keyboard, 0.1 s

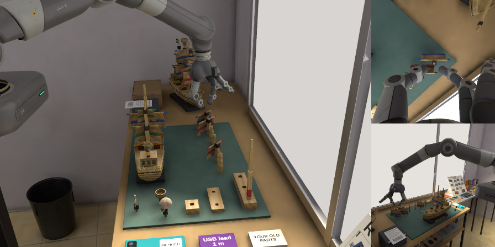R 59 539 1316, 4 100 4, 73 -6 68, 26, tips 0 -26 175, 30 121 160, 0 24 178, -30 123 159. Base. Camera 668, -1 43 90, 100 3 0

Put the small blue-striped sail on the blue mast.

> d1 f1
